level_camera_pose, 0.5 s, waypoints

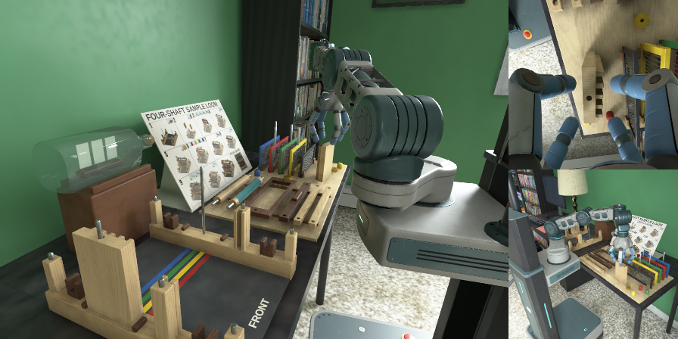R 264 227 1003, 0 100 0, -20 0 98, 64, tips 0 -42 157, 41 0 157, 0 42 157, -42 0 157. Base. Camera 388, 1 33 94, 100 -2 0
R566557501500600500480500598064t500500500i500500500m500500500r500500500 B500500500

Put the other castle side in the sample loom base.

R566565501500600500480500598043t500512500i489500500m500489500r512500500
